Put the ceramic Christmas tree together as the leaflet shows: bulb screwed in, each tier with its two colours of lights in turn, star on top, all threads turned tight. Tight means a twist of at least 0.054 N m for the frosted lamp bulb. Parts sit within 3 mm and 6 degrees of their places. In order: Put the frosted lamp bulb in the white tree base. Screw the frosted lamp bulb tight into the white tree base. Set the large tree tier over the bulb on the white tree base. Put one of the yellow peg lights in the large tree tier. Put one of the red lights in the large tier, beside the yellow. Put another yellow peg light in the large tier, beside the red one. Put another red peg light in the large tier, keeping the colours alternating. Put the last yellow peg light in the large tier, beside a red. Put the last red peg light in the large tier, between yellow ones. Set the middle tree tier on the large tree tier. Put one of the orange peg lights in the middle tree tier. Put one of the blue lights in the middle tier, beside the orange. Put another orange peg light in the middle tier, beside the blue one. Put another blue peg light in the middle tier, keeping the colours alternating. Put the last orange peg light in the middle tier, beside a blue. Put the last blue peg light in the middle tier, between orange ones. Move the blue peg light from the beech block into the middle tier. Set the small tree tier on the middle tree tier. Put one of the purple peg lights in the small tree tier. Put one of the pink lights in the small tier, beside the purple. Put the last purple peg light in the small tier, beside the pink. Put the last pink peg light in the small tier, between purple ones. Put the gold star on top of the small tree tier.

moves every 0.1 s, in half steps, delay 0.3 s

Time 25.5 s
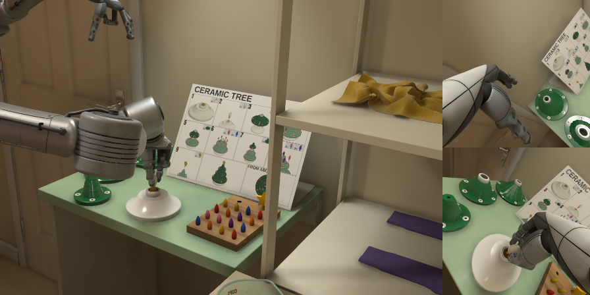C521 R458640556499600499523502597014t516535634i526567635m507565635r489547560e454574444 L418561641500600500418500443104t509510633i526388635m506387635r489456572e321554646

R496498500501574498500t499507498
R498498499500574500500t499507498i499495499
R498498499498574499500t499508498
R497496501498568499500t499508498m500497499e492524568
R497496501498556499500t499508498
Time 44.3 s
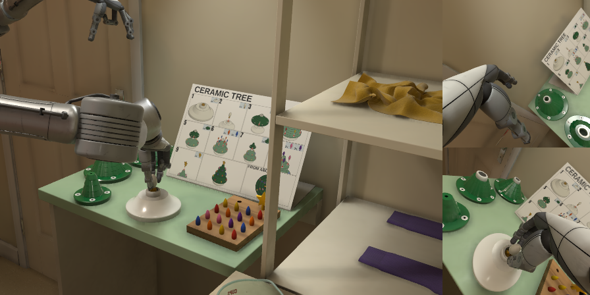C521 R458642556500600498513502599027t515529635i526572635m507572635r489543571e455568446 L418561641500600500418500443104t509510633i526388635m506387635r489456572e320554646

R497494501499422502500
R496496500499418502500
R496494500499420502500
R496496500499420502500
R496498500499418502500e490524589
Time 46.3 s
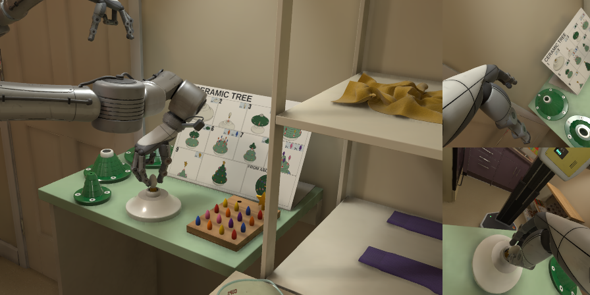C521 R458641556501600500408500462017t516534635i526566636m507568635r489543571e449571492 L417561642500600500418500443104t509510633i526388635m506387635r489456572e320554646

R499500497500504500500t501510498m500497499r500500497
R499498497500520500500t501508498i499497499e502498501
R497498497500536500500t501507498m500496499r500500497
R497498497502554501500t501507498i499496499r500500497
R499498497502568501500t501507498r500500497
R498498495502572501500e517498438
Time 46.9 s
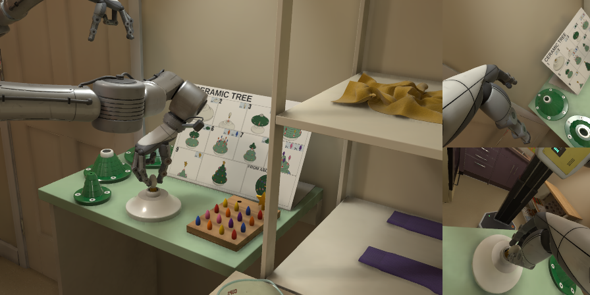C521 R459641557501600499405500468015t516535635i526565636m507567635r489544568e450570491 L417561642500600500418500443104t509510633i526388635m506387635r489456572e320554646

R499500497502572501500t501508498r500501498
R499498497502572501500t501509497m500496498r500501498
R499498497502574501500t501510497i499495498r500501497e510490428
R499500497503574499500t501510497
R499498497503572499500t501509498r500501498
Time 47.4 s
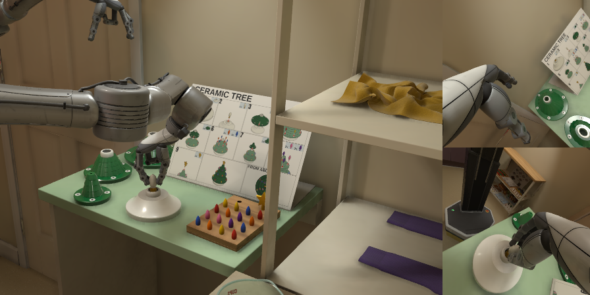C521 R458641556500600499404501528015t516535634i526565636m507567635r489544565e454569475 L417561641500600500418500443104t509510633i526388635m506387635r489456572e320554647

R501498498503574499500t501509498m499495499e502470447
R501500498501574498500
R501500498501572498500t500509498r500501499
R501500498503570499500e500492468
R499500497503570499500t500508498m500495498e497532464 Le507506499
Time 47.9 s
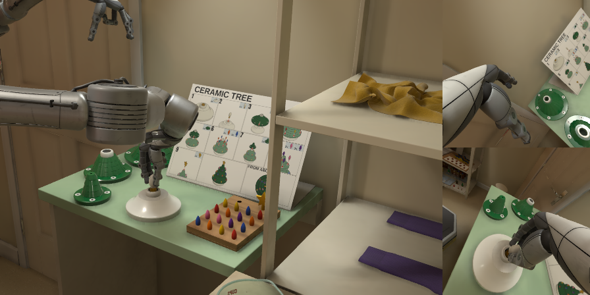C521 R458641556500600498445501583015t516535634i526565635m507567635r489545561e456563456 L417561641500600500418500443104t509510633i526388635m506387635r489456572e320554647

R499500497503570499500t500509498
R499500497503572499500t500508498
R501500498501574498500t500509498
R501500498501574498500t500508498
R501500498502574496500t500508498
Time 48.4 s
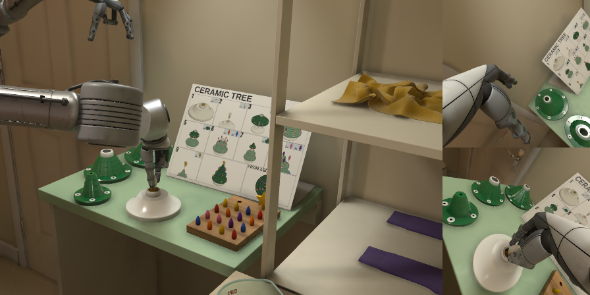C521 R458641556499600498509502600014t516536635i526565635m506567635r489546560e455564447 L418561642500600500418500443104t509510633i526388635m506387635r489456572e321554646

R501500498499572497500t500508498e498540538
R501500498499572497500t500509497
R501498498499572497500t500508498
R502498496498572499500t500509497i499495499e494528562
R502500496498562499500t500509497e497510561
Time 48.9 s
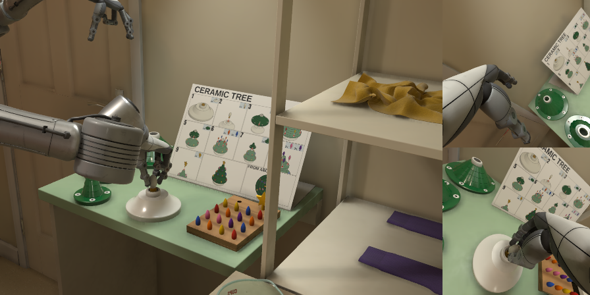C521 R458641557498600500571501570014t516536635i526565635m506567635r489546560e454579450 L417561642500600500418500443104t509510633i526388635m506387635r489456572e321554646

R502498496499548497500t500509497e498498553
R500498496499528497500t500510497
Rt500510498
Rt500510498
Rt500510498
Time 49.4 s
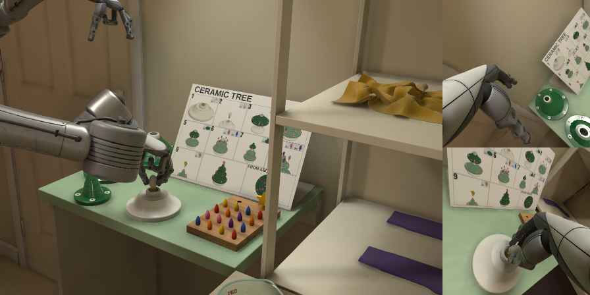C521 R458641557499600501599501517014t516535634i526564636m506566635r489546560e453584464 L417561642500600500418500443104t509510633i526388635m506387635r489456572e321554646

R500498496500500500500t500510497
Rt500510497
Rt500510497
Rt500510497
Rt500509498i499496499m500497499
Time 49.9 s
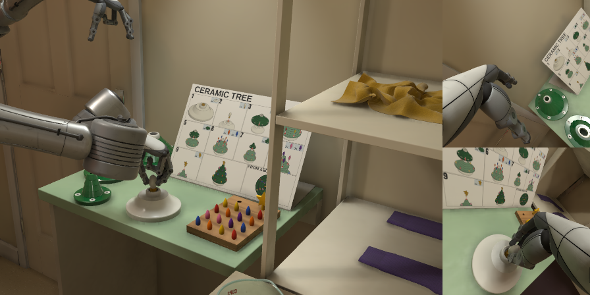C521 R458641557500600501599500512014t516535635i526565636m506566635r489546560e453584466 L417561642500600500418500443104t509510633i526388635m506387635r489456572e321554646

Rt500504499i500498499m500499499
Rt500499500i500501500m500500499
Rm500501500
hold
Rt500499500i500501500m500502501
Rt500499500i500502500m500503500
Rt499495500i500507500m500506500r500499502
Ri499506500m500504500r500498505
Rt500498499i499503499r500497507
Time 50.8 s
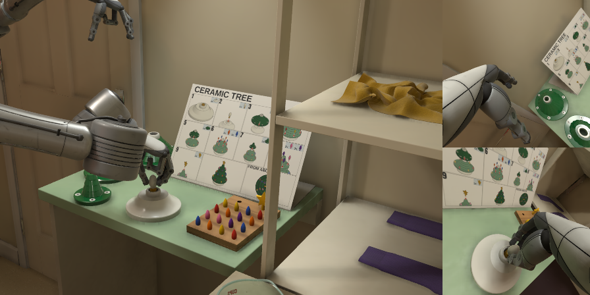C521 R458641556500600501599500512018t516532635i526567636m506567635r489546560e453584466 L418561641500600500418500443104t509510633i526388635m506387635r489456572e321554646

Rr500498507
R498498499500484500500r500499505
R499500497500464500500r500500503
R500500496500444500500i500500501r500500502
R500498496500430500500e507474440
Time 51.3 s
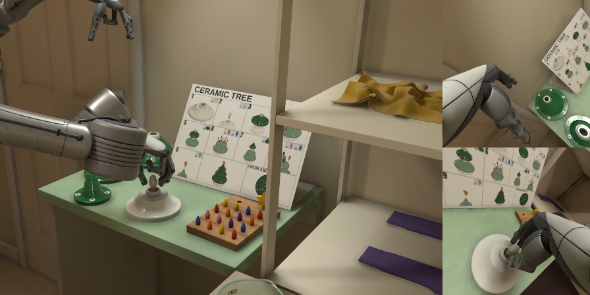C521 R458641556500600501599500512027t515529634i525572635m506572635r489543567e453584466 L418561641500600500418500443104t509510633i526388635m506387635r489456572e321554646

R500498496502422501500
R502498496502420501500e504464448
R499498497501420503500
R499496497501420503500
R499496497502420501500
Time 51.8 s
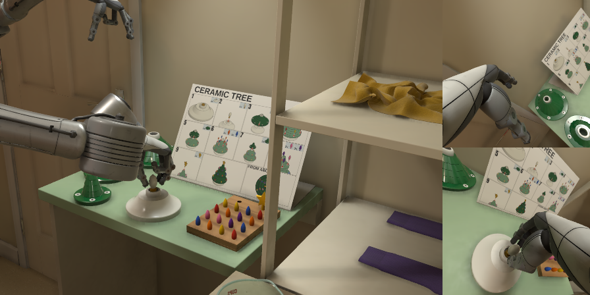C521 R458642556500600499579501562027t515529634i525572636m506572635r489543571e454579453 L417561641500600500418500443104t509510633i526388635m506387635r489456572e321555646

R499498497502420501500
R501496498501424503500
R503494499501432503500
R502494501502436501500
R500496500500432500500
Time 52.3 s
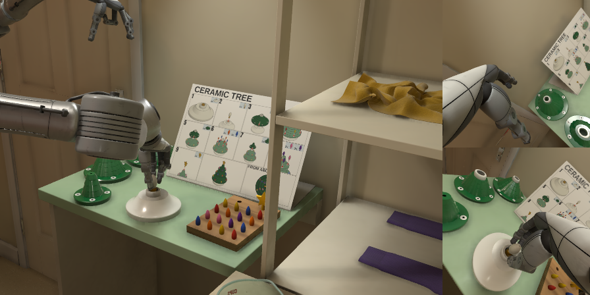C521 R458642556500600498522502598027t515529634i525572636m506572635r489543571e455565447 L418561641500600500418500443104t509510633i526388635m506387635r489456572e321555646

R496496500499426502500
R494496500501422503500
R496496498499418502500
R496496498499418502500
R496496500499420502500
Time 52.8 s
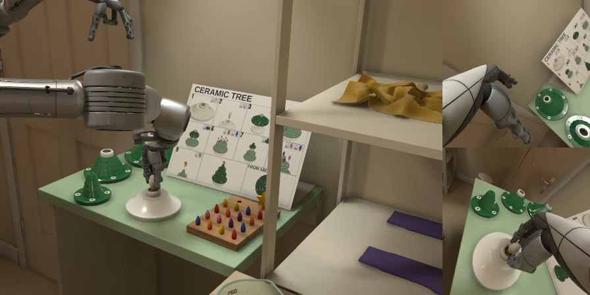C521 R459642556501600499451501587027t515529634i525572636m506572635r489543571e456560456 L417561641500600500418500443104t509510633i526388635m506387635r489456572e321554646

R496498500497420501500e486518598
R496498500497418501500
R497496501498420499500
R496498498498424499500e476504592
R496498498496434498500
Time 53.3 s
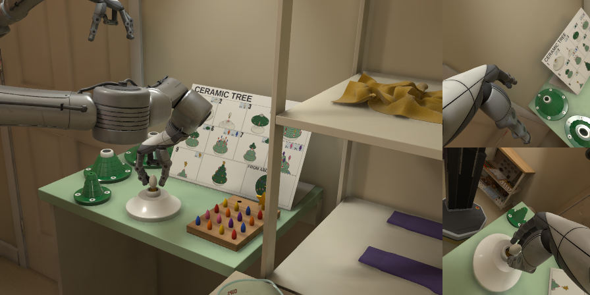C521 R459642556500600501404500529027t515529634i525572636m506572635r489543571e455569473 L418561641500600500418500443104t509510633i526388635m506387635r489456572e321555646

R496496498496450498500
R497498497498472499500
Rt500501501i500496500m500498500
Rt501504501i500493500m500495500
hold
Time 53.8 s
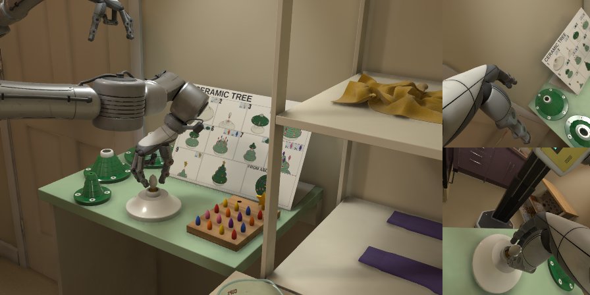C521 R459642556500600500406500465027t515529634i525572636m506572635r489543571e450570491 L417561642500600500418500443104t509510633i526388635m506387635r489456572e321554646

Rt501506500i500493500m500495500
Rt501506500i500493500m500495500
Rt500502499i500498499m500499499
Rt501506498i499497498m500498498
Rt501510497i499495498m500496498r500500497
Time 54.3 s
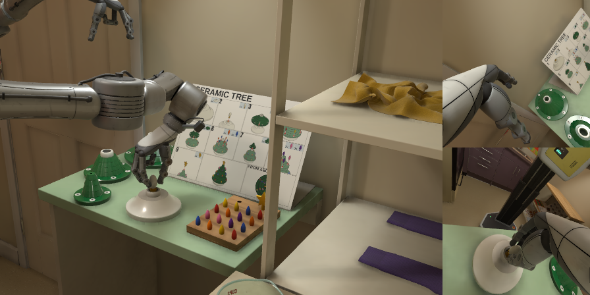C521 R459642556500600500408500462017t516533635i525565636m506568636r489543571e449570492 L417561642500600500418500443104t509510633i526388635m506387635r489456572e321554646

R499498497500504500500t501510497i499495498
R499496497500520500500t501509497r500500497
R497496497501540498500t501508498i499495498r500500497
R497498497501556498500t500508498m500495498r500500497e513500458
R499498497502568501500
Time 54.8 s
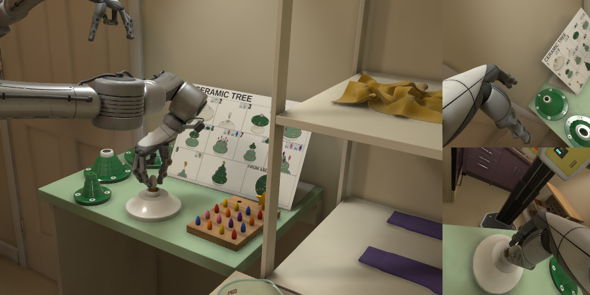C521 R459642556500600499407500463014t516535634i526564636m506567635r489543569e449570492 L418561642500600500418500443104t509510633i526388635m506387635r489456572e321554646

R499496497502572501500t501508498r500501497e516498440
R499496497502572501500
R499498497502574501500t501508498r500501497e513492432
R501496498502574501500
R501496498502574501500t501508498r500501498
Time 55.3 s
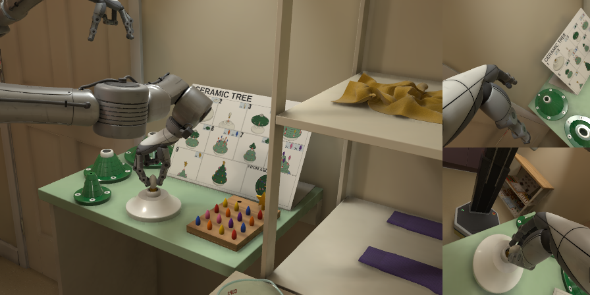C521 R458642556501600499401501516014t516535634i526564635m507567635r489543565e454569478 L417561641500600500418500443104t509510633i526388635m506387635r489456572e321554646

R501498498503574499500e505472439
R502498496503574499500
R503498497501572498500t501508498r500502499
R503498497501568498500
R502498496503566499500e498474478
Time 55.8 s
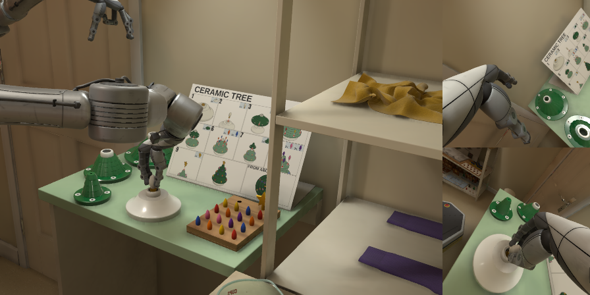C521 R458642556500600498435501576014t516535634i526564636m507567635r489545561e456564460 L417561641500600500418500443104t509510633i526388635m506387635r489456572e321555646

R499498497503566499500e499530465
R499498497503570499500
R500498496503572499500
R502498496501574498500
R501498498502574496500
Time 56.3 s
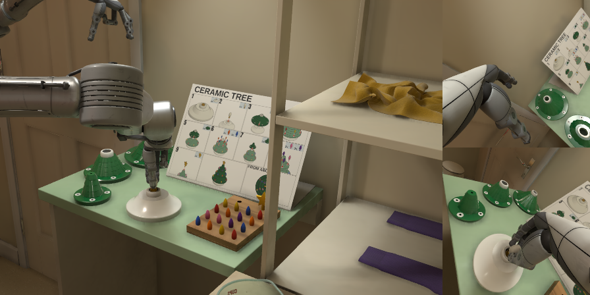C521 R458642556499600498488502599014t516536634i526565636m507567635r489547560e456558450 L417561642500600500418500443104t509510633i526388635m506387635r489456572e321555646

R501498498502574496500e497546524
R501498498501574498500
R501498498498572499500
R501498498498572499500
R499498497499572497500e495526565
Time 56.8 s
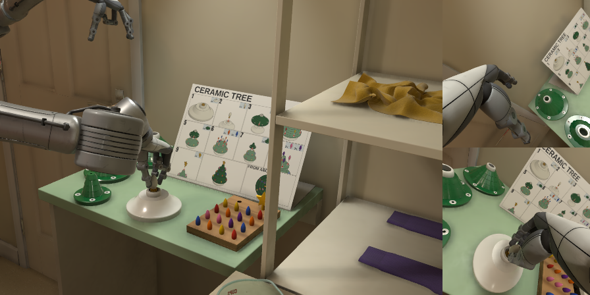C521 R458642556499600500560501580014t516536634i526565636m507567635r489547560e455575448 L417561642500600500418500443104t509510633i526388635m506387635r489456572e321555646

R500498496499562497500e496510563
R500498496498550499500
R500498496498530499500e497502533
hold
hold
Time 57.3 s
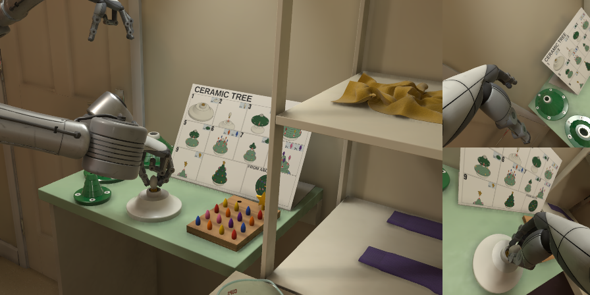C521 R458642557499600501597501526014t516535634i526564636m507567635r489547560e454582462 L417561642500600500418500443104t509510633i526388635m506387635r489456572e321554646

R500498496500500500500
hold
hold
hold
Rt501508498
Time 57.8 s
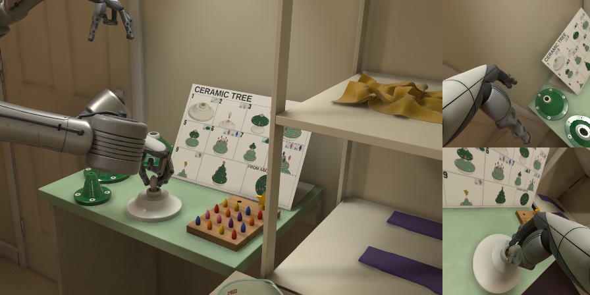C521 R458642557500600501599500512014t516535634i526564635m507567635r489547560e453582466 L417561642500600500418500443104t509510633i526388635m506387635r489456572e321554646

Rt500504499i499498499m500498499
Rt500499500i500501500m500501500
hold
Ri500501500m500501500
Rt500499500i500501500m500501500
Ri500501500m500502500
Rt499495500i500506500m500505500r500499501
Ri500507500m500504500r500498505
Rt500498500i499505500r500497507
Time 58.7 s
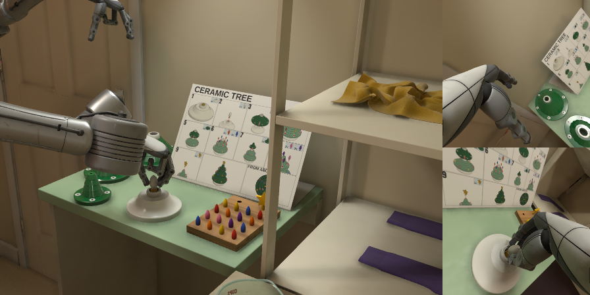C521 R458642556500600501599500512019t516532635i526566636m507568635r489547560e453582466 L417561641500600500418500443104t509510633i526388635m506387635r489456572e321554646

Rr500497507
R499498497500486500500i500499500r500499506
R500496496500466500500
R500496494500448500500
R500498494500432500500r500500501e506474442
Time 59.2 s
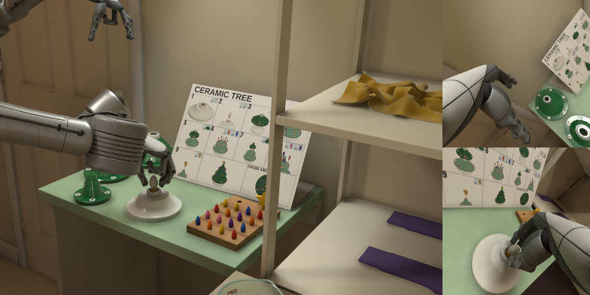C521 R458642556499600501599500512028t515529635i525573636m507572635r489544567e453582466 L418561641500600500418500443104t509510633i526388635m506387635r489456572e321554646

R500498496502422501500
R499496497502418501500
R499498497502420501500e502464458
R501498498502420501500
R499498497501420503500
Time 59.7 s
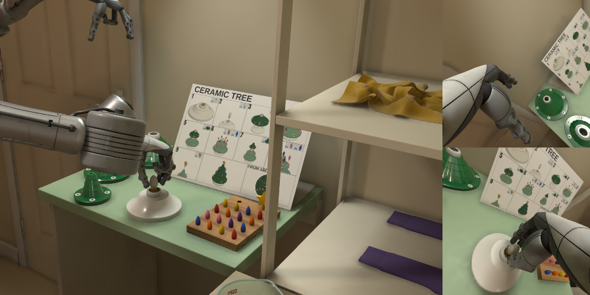C521 R458642556500600499575501567027t515529635i526572636m507572635r489543571e455576453 L417561641500600500418500443104t509510633i526388635m506387635r489456572e321554646

R499496497501420503500e506426511
R501496498503426503500
R503494499502436501500
R503494499502440501500e501468535
R500496500500436500500e502526527
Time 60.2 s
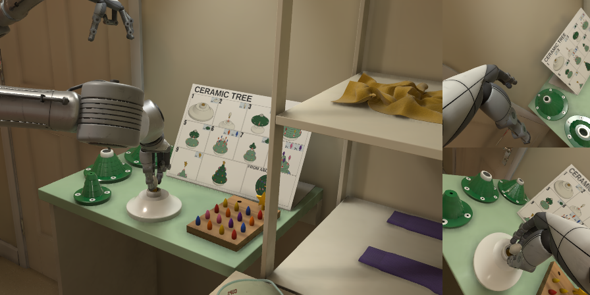C521 R458642556500600498508502600027t515529635i526572636m507572635r489543571e456562448 L418561641500600500418500443104t509510633i526388635m506387635r489456572e321555646

R496496500500428500500
R496496498499422502500
R496496500498420504500
R496496500499420502500e495536576
R496498500499420502500
